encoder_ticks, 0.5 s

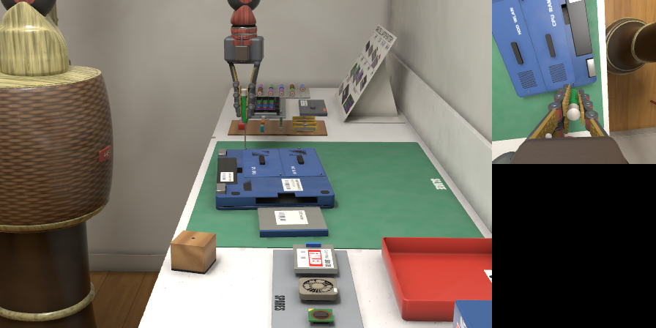R joints -21 13 38 98 1 30 105, 497 186 136, 0 1 -100, -99 -11 0, 13. Torso joints 299. Base. Camera 939 -1522 511, -24 93 -28, 97 25 -1
1805,2201,2483,3163,2057,2391,3237,13,299,0,0,2048

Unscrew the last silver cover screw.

1803,2208,2486,3160,2056,2385,3506,0,299,0,0,2048
